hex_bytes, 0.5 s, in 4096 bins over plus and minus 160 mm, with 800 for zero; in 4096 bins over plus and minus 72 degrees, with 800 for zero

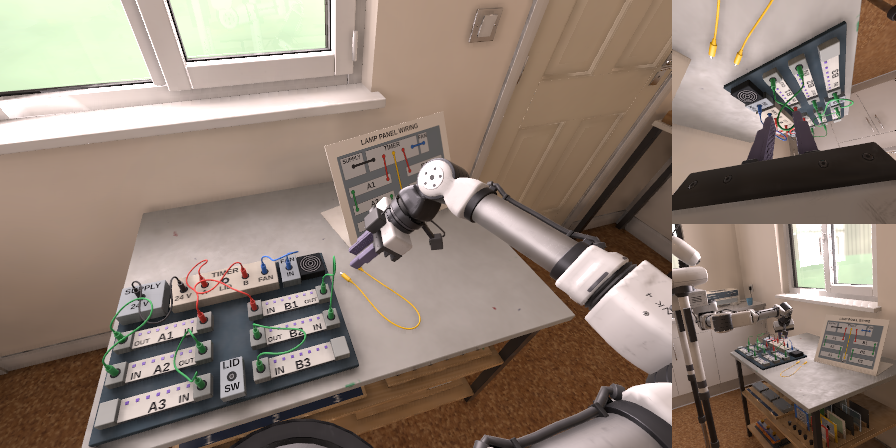R 41 468 398, -59 80 -1, 2 0 -100, 26. Base. Camera 657, 0 69 72, 100 0 0

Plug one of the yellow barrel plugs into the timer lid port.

8386C17B6A2B6C0A54C44800800800
